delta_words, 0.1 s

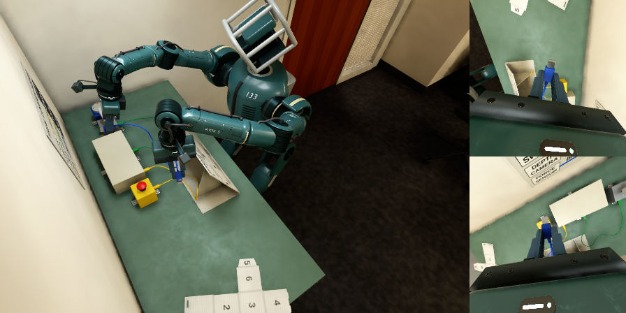R -373 679 645, -25 96 -11, -36 1 93, 16. L -125 681 465, 3 99 -14, -96 -1 -27, 16. Base. Camera 1089, 5 79 62, 100 -6 0

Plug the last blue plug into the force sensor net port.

R right 0 close 15 L right 0 tipaway 0 close 15 B499483497
